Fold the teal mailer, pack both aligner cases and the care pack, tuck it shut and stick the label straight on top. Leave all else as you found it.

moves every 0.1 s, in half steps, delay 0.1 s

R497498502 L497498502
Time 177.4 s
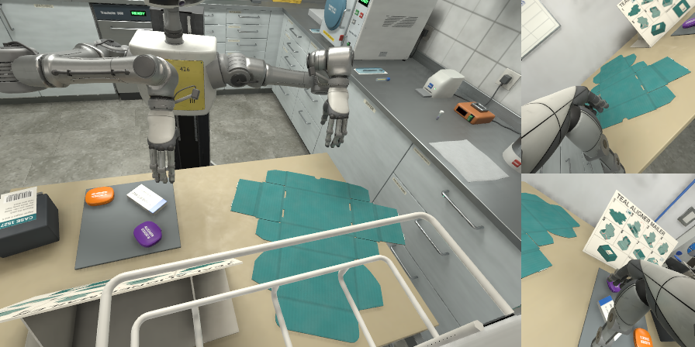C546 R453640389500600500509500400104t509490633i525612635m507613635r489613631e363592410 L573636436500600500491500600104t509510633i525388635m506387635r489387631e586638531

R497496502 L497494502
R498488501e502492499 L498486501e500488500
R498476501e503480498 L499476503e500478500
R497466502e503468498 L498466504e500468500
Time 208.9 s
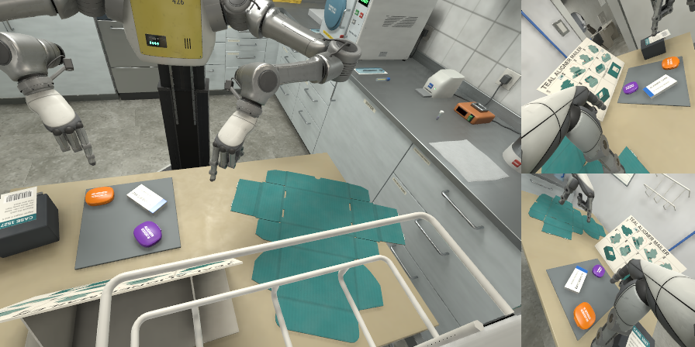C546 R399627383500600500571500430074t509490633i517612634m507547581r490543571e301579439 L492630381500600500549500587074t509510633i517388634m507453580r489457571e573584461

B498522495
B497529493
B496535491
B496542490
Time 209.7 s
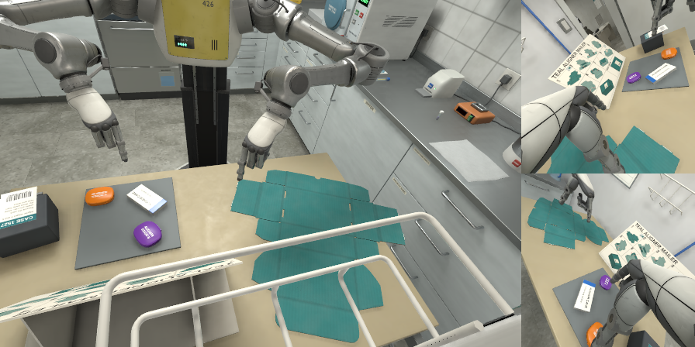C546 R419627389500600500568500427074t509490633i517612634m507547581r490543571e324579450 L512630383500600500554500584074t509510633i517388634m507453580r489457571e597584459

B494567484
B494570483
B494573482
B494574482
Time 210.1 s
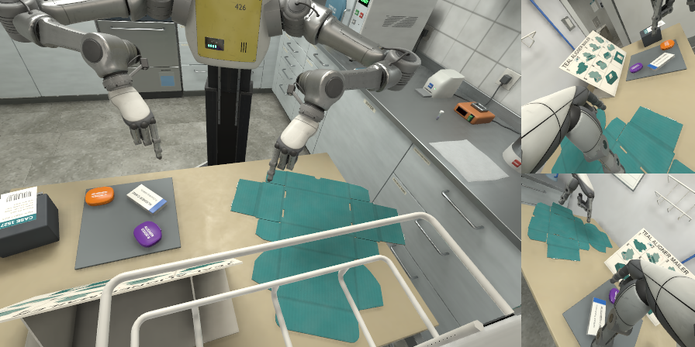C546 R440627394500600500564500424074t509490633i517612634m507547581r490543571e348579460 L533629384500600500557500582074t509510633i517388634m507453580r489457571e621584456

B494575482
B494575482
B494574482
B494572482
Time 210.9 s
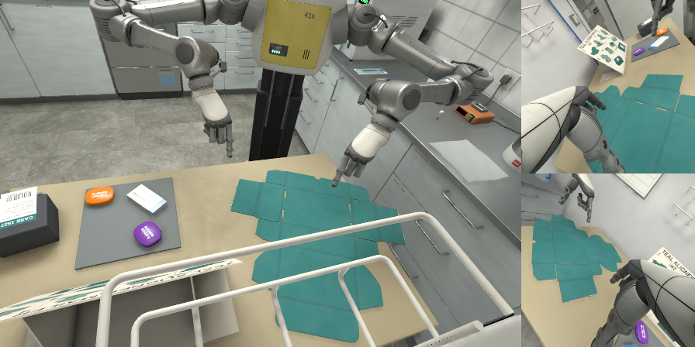C546 R487627402500600500556500417074t509490633i517612634m507547581r490543571e401579477 L578630382500600500566500575074t509510633i517388634m507453580r489457571e673584444

B495552487
B496546488
B497540490
B497534492
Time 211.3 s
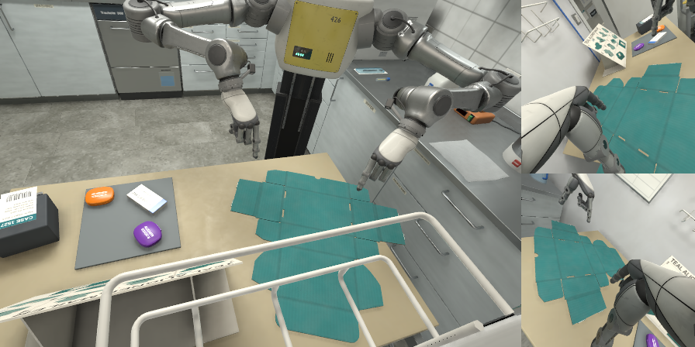C546 R505627403500600500553500415074t509490633i517612634m507547581r490543571e422579482 L595630380499600500568500573074t509510633i517388634m507453580r489457571e691584439

B497526494
B498519495
B499511497
hold
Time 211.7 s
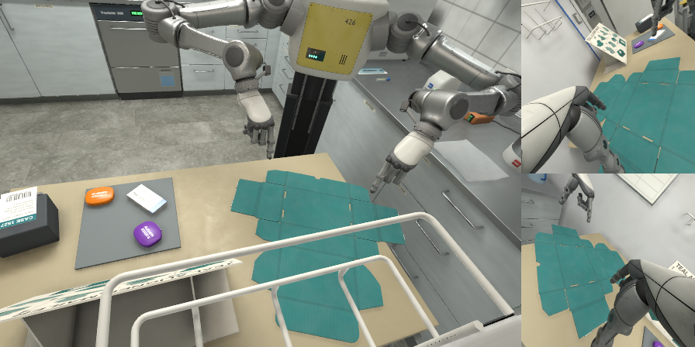C546 R514627404500600500551500414074t509490633i517612634m507547581r490543571e432579484 L604630379499600500570500572074t509510633i517388634m507453580r489457571e701584436

hold
hold
hold
hold
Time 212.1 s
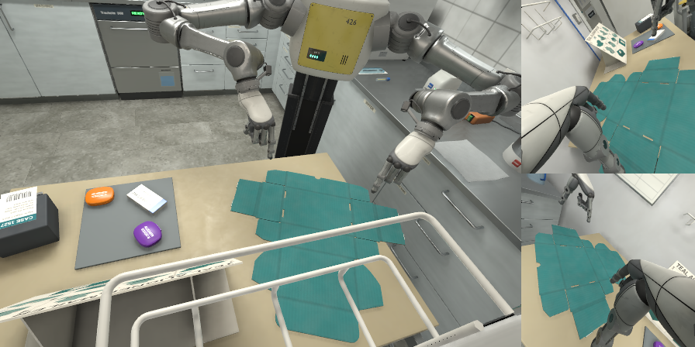C546 R514627404500600500551500414074t509490633i517612634m507547581r490543571e433579484 L603630379500600500570500571074t509510633i517388634m507453580r489457571e702584435

hold
hold
hold
hold
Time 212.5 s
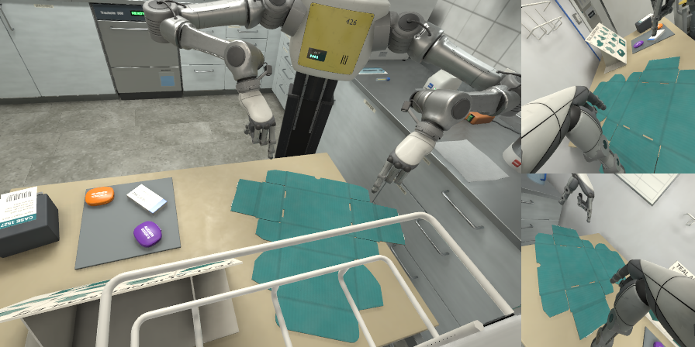C546 R514627404500600500551500414074t509490633i517612634m507547581r490543571e433579484 L604630379500600500570500571074t509510633i517388634m507453580r489457571e702584436

hold
hold
hold
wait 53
R505512504497488499500t500504501i499493502 L492508502500512500500t501496501i500507502
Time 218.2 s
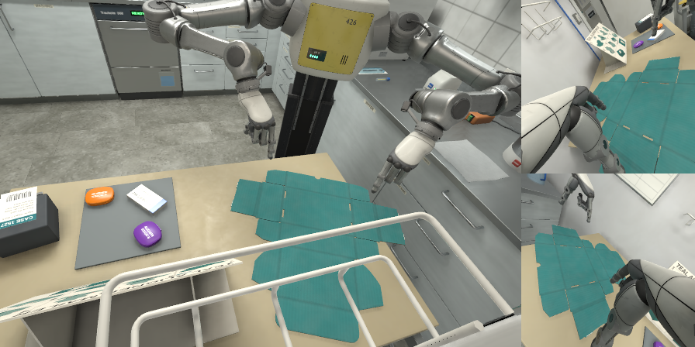C546 R514627404500600500551500414074t509490633i517612634m507547581r490543571e433579484 L604630379500600500570500571074t509510633i517388634m507453580r489457571e702584435

R512526504496476498500t501507501i499489502 L484520500500524500500t501493501i499510502
R517542506495466496500t502510500i500487501 L474532499500532500500t502490501i500512501
R520550509495462496500t502510500i500488500 L467538499498536501500t502490500i500511500
R521556511493462497500t501510500i500490497 L464542498498538501500t502490500i500509499
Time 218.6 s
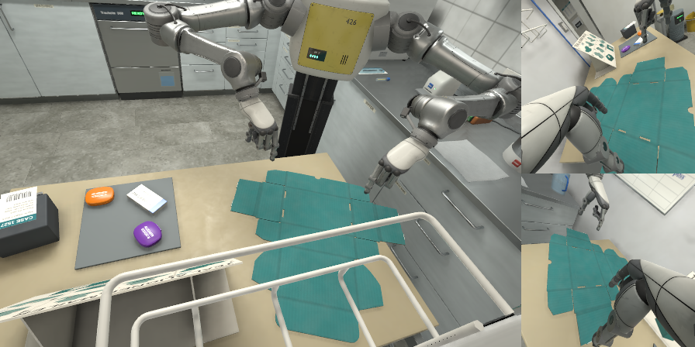C546 R517634405502600497566497425058t510499634i516599636m507547581r490543571e433582484 L600635379500600500582500558059t510501634i516400636m507453580r489457571e700585434

R520556509492462495500t502510497i500490493 L465542500500538500500t502492499i500503500
R521556511492460495500t502510494i500490491 L465542500500536500500t501497500i500502499
R520554509493460497500t502510491i500491491 L465542500500536500500i500503499
R521556511493462497500t503510491i501491495 L465542500501538502500t500494500i500509499m500500499r500500498
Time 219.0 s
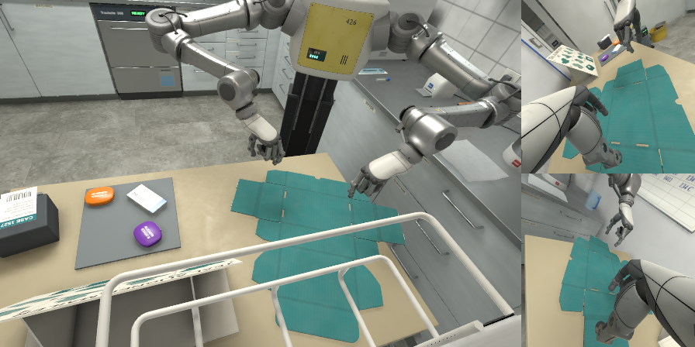C546 R521646406506600493584492447038t513512630i516585628m507547581r490543571e434587484 L592644378500600500594500534047t512493634i516406635m507453580r489457571e694589429

R521556511495462496500t502510494i501491498 L467544499500538500500t501499499i500499500m500501500r500499500
R520556509495460496500t502509497i501492499 L468544498498538501500i500497500r500500501
R517554509493462497500 L471544499498536501500m500500501r500500501
R515550510493470497500t501504500 L477542500500528500500
